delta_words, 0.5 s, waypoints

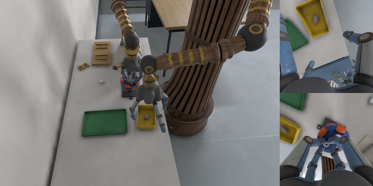R -34 866 881, 0 100 0, 26 0 97, 19, tips 0 -19 179, 20 0 178, 0 20 179, -19 -1 179. L 64 807 586, 6 99 -16, 92 1 40, 148, tips 0 84 179, 146 0 158, 0 -84 179, -146 0 157. Base. Camera 991, 1 75 66, 100 -2 0

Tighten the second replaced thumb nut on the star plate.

R right 0 cw 25 close 18t500514492i481500489m500480488r520501488 L right 0 tipaway 0 open 1t500500500i501500500m500500500r500500501 B500500500
